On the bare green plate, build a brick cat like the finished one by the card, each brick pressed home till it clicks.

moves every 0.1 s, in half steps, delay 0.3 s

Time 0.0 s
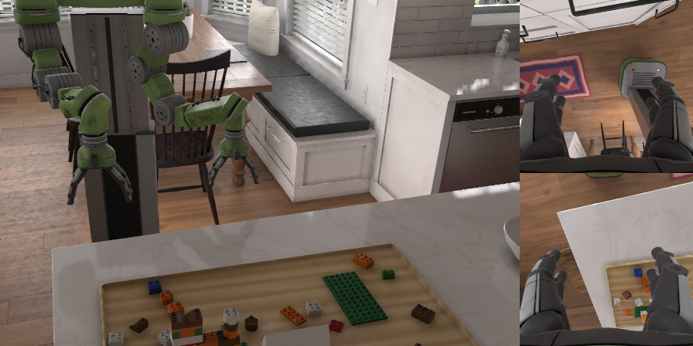C528 R407698584500600500599500516126t518426647i518574647m482574647r482426647e369650650 L490732678500600500401500485126t518574647i518426647m482426647r482574647e434692726

R496498502 L498498502
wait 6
B501501502
B504504510
B508508523
B512513536
B515517547
B518521557
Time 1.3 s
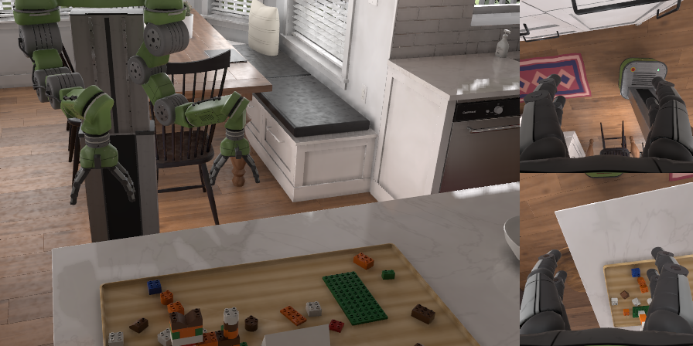C528 R410697584500600500598500517126t518426647i518574647m482574647r482426647e371650650 L492732679500600500401500483126t518574647i518426647m482426647r482574647e435692727

B521524566
R502498506 B523527572
B524528575
B524528577
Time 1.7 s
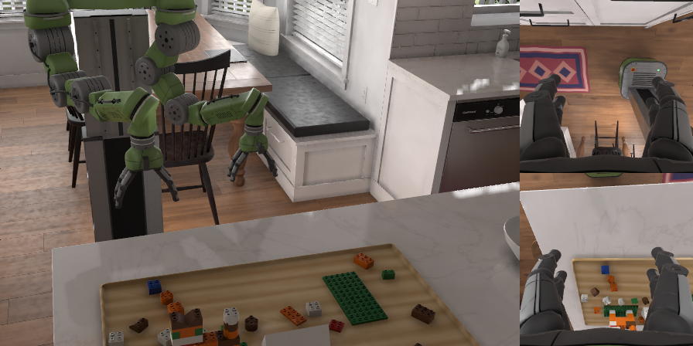C528 R442698585500600500595500532126t518426647i518574647m482574647r482426647e391650644 L509732691500600500405500468126t518574647i518426647m482426647r482574647e444692729

B524528577
B523528574
B522526569
B520523562
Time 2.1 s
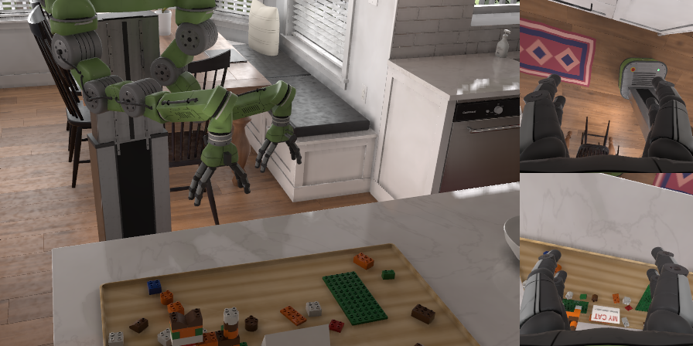C528 R490698595500600500585500552126t518426647i518574647m482574647r482426647e426650642 L531732714500600500415500448126t518574647i518426647m482426647r482574647e459692736

B517519553
B513515542
B510511531
B506506518
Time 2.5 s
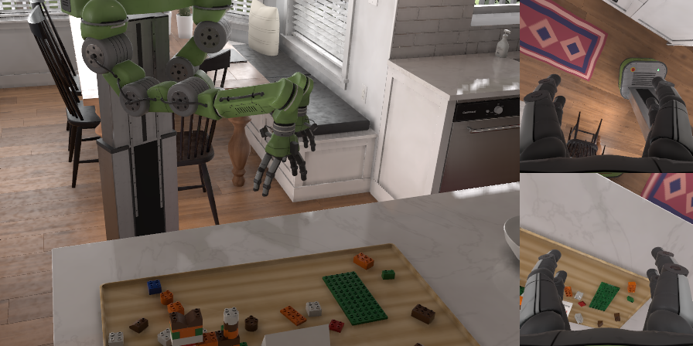C528 R529698614499600500573500568126t518426647i518574647m482574647r482426647e458650646 L546733738500600500427500432126t518574647i518426647m482426647r482574647e471692745

hold
hold
hold
hold
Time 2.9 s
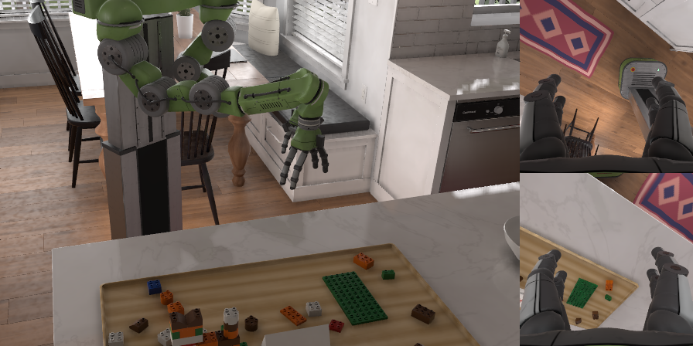C528 R543698623500600500567500574126t518426647i518574647m482574647r482426647e472650651 L550732748500600500432500426126t518574647i518426647m482426647r482574647e475691751

hold
hold
hold
hold
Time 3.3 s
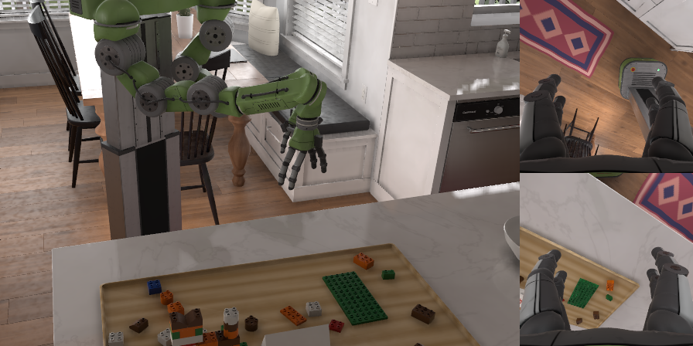C528 R542697622500600500568500574126t518426647i518574647m482574647r482426647e472650651 L549732747500600500432500427126t518574647i518426647m482426647r482574647e475692751

hold
R492500498t500502500i500499500m500499500r500501500
R490502494500498500500t500507500i500493500m500493500r500507500
R482504489500494500500t500512500i500488500m500488500r500512500
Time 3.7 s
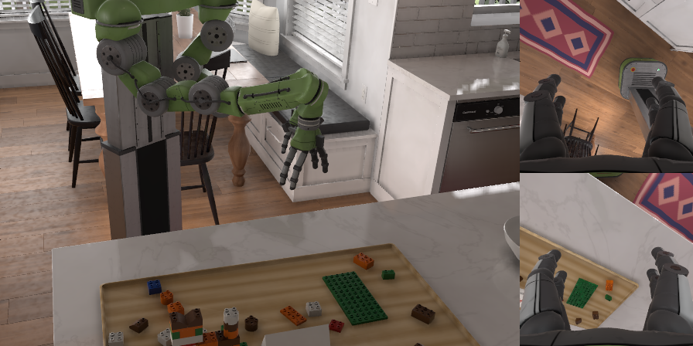C528 R543698623500600500568500574126t518426647i518574647m482574647r482426647e472650651 L550732748500600500432500427126t518574647i518426647m482426647r482574647e475692751

R469506479500490500500t500511500i500489500m500489500r500511500
R457508469500484500500t500509499i500490499m500490499r500510499
R447510462500480500500t500506500i500489500m500489500r500511500
R439510458500480500500t500504500i500489500m500489500r500511500
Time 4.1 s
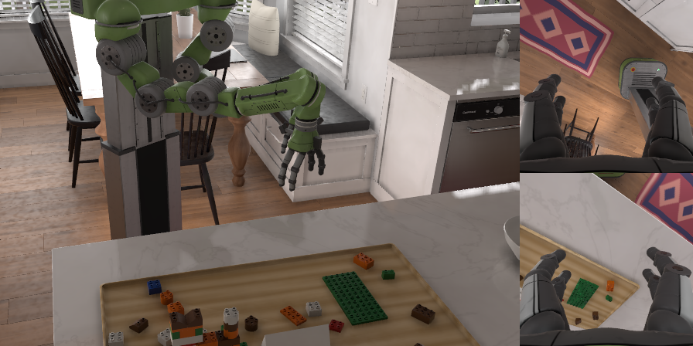C528 R540699621500600500565500576113t518436647i518564647m482564647r482436647e471651650 L549732747500600500432500427126t518574647i518426647m482426647r482574647e475692751

R437512456500478500500t500505500i500488500m500488500r500512500
R439512454500478500500t500507500i500489500m500489500r500511500
R439514454500478500500t500508500i500489500m500489500r500511500
R439514454500478502500t500508500i500488500m500488500r500512500
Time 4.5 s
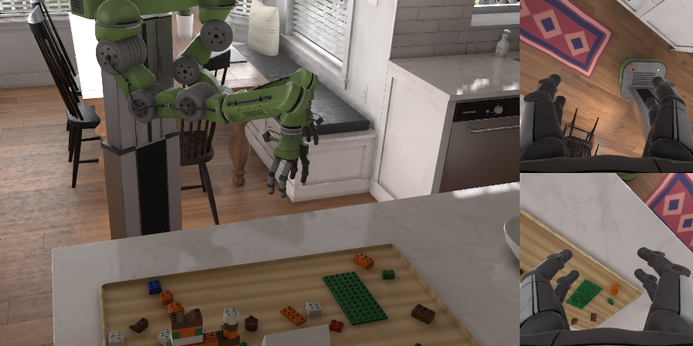C528 R530701612500600500554500584092t518444647i518552647m482552647r482448647e464654648 L549732747500600500432500427126t518574647i518426647m482426647r482574647e475692751

R439514456500478502500t500509500i500488500m500488500r500512500
R439514456500478500500t500509500i500488500m500488500r500512500
R439516456500478500500t500509500i500495500m500495500r500505500
R439516454500476500500t500511500i500495500m500495500r500505500e468502487
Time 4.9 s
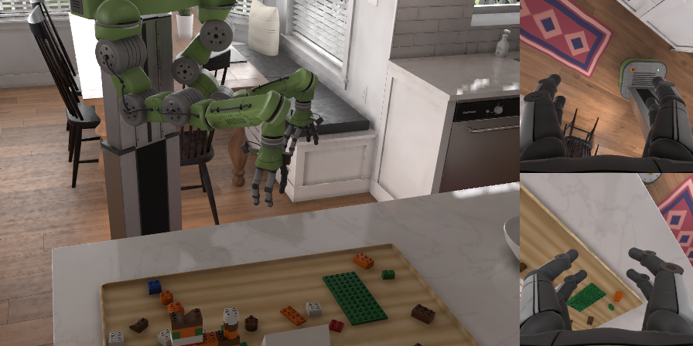C528 R517704602500600500539500592069t518453647i518538647m482538647r482462647e455657645 L549732747500600500432500427126t518574647i518426647m482426647r482574647e476692751

R439516454498478500500t500512500e470498487 Le500500500
R439516456498478500500t500508499i500485497m500485497r500515497
R439518456500478502500t500501500i500499500m500499500r500501500
R441514456500478502500t500505499i500495499m500495499r500505499
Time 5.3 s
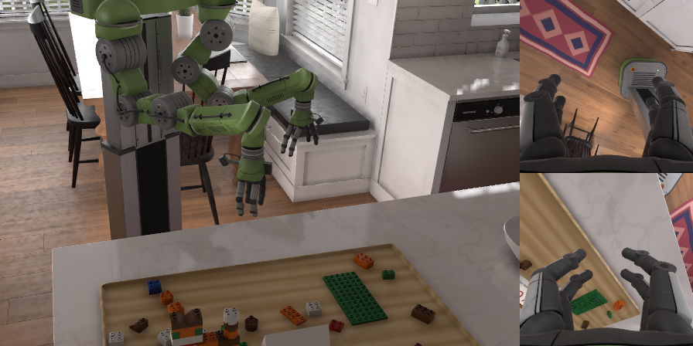C528 R504707592501600501523499597048t518466647i518530647m482530647r482470647e447659642 L549732747500600500432500427126t518574647i518426647m482426647r482574647e475691751

R441514456500478500500t500501500i500506501m500506501r500494501e475516483
R439516456500478500500
R437516456500478500500
R439514456498478500500
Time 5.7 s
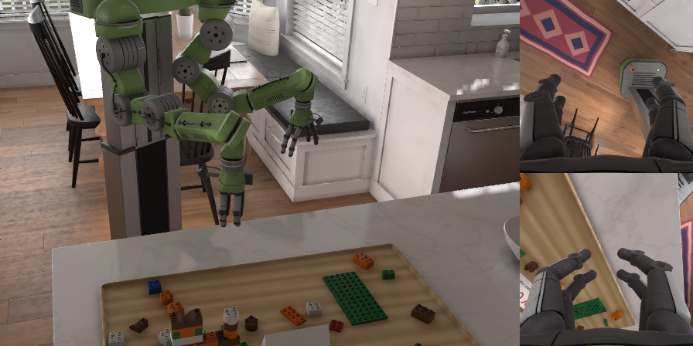C528 R492711582500600500506500600035t518472646i518524646m482524646r482476646e441660639 L549732747500600500432500427126t518574647i518426647m482426647r482574647e476692751

R439514456498476500500
R441514456498478500500
R445512458500480500500e483508477
R453512465500482502500e485512478 Le502500500
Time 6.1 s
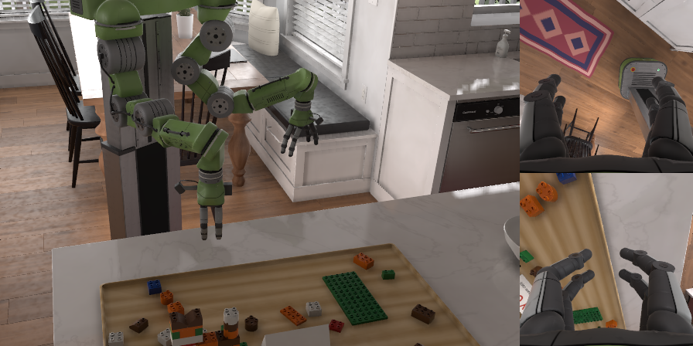C528 R478715573501600500489500599040t518472646i518528647m482528647r482472647e435662636 L549732747500600500432500427126t518574647i518426647m482426647r482574647e476692751

R461510473498486502500e489506484
R475508483498490500500
R486508492
R494508498
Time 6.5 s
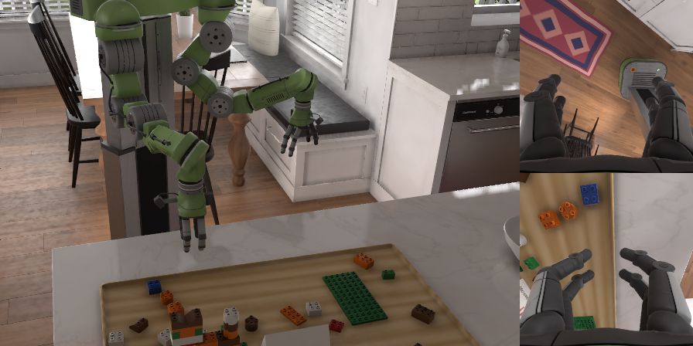C528 R468718564500600501475499597040t518472646i518528647m482528647r482472647e431664631 L549732747500600500432500427126t518574647i518426647m482426647r482574647e476692751

R496506500
hold
hold
hold
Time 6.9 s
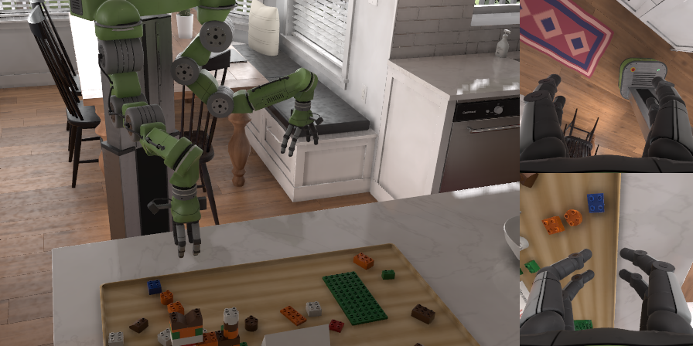C528 R465720562500600500472500596040t518472646i518528647m482528647r482472647e430664630 L549732747500600500432500427126t518574647i518426647m482426647r482574647e476692751

hold
hold
R498496504
hold
R498498504
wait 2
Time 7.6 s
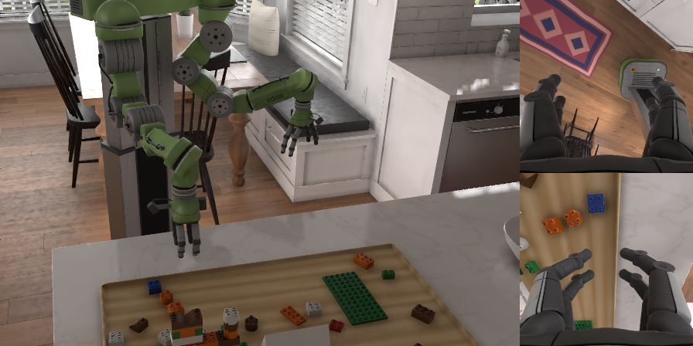C528 R465720562500600500472500596040t518472646i518528647m482528647r482472647e429665630 L549732747500600500432500427126t518574647i518426647m482426647r482574647e476692751

R502504504
R508508506
R522514513
R539516523
R557520532
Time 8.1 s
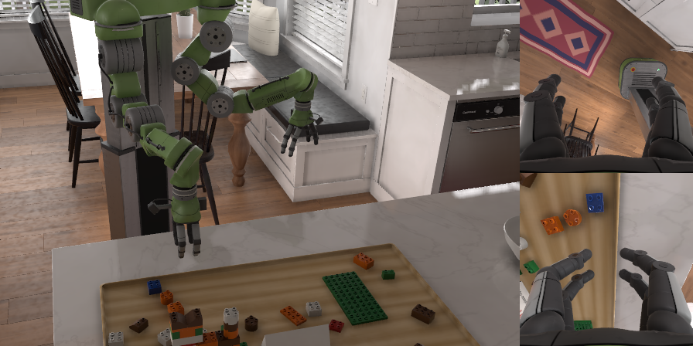C528 R465721562500600500472500596040t518472646i518528647m482528647r482472647e429665631 L549732747500600500432500427126t518574647i518426647m482426647r482574647e476692751

R571522540
R579526546
R581526545
R581526543
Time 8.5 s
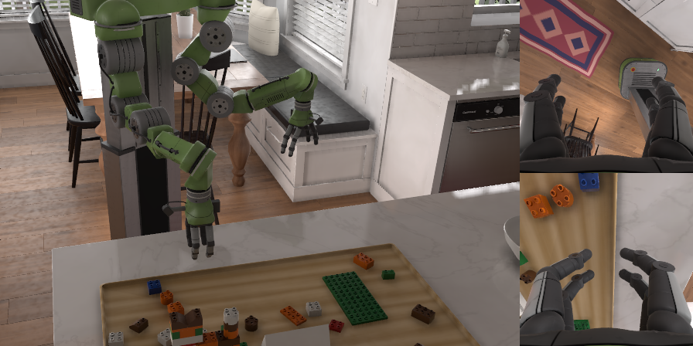C528 R475725567500600500472500596040t518472646i518528647m482528647r482472647e433667632 L549732747500600500432500427126t518574647i518426647m482426647r482574647e476692751

R575528542
R561528534
R545528527
R526526515
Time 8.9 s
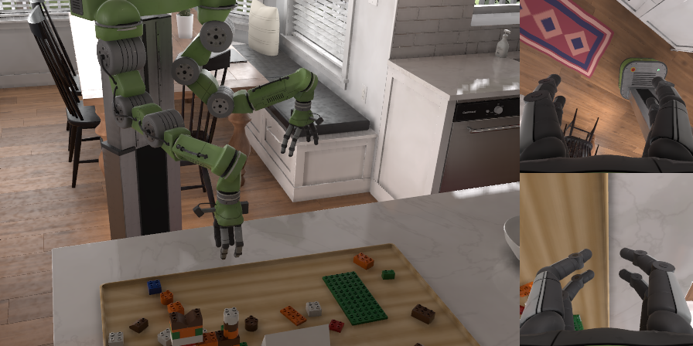C528 R493731577500600500472500596040t518472646i518528647m482528647r482472647e441670635 L549732747500600500432500427126t518574647i518426647m482426647r482574647e476692751

R510526508
R502524504
R498522502
R498518500
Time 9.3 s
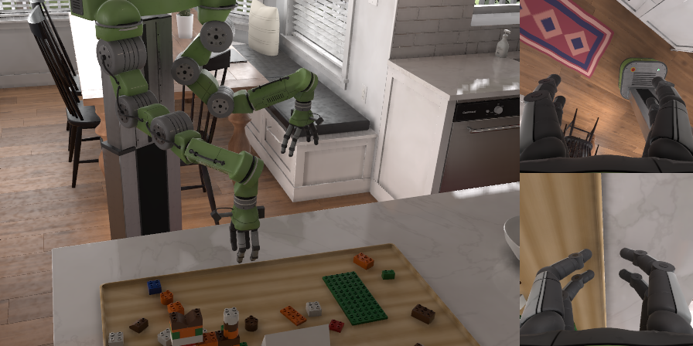C528 R502737581500600500472500596040t518472646i518528647m482528647r482472647e447672636 L549732747500600500432500427126t518574647i518426647m482426647r482574647e476692750

R498516502
R498514502
R498510502
R498504502
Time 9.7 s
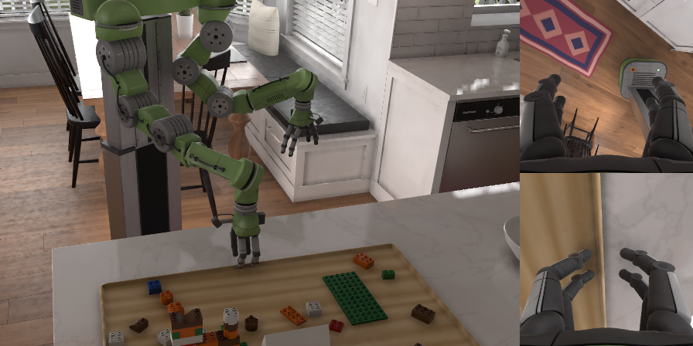C528 R502742581500600500472500596040t518472646i518528647m482528647r482472647e447674636 L549732747500600500432500427126t518574647i518426647m482426647r482574647e476692751

R496502506
R493500516
R489498528
R485496542
